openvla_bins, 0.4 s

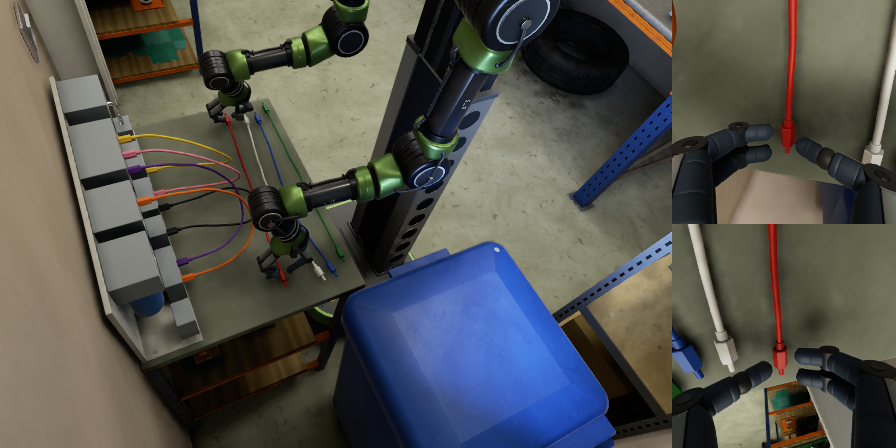R -325 -318 1407, -38 37 85, -86 20 -47, 21, tips 0 -20 130, 12 19 131, -12 19 130. L -134 122 1167, -24 72 66, 91 -8 42, 22, tips 0 20 130, 12 -19 131, -12 -19 130. Base. Camera 1084, 14 -52 -84

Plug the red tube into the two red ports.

127 132 135 131 137 123 44 128 128 128 128 128 128 128 128 128 127 132 134 131 138 123 43 128 128 128 128 128 128 128 128 128 128 128 128
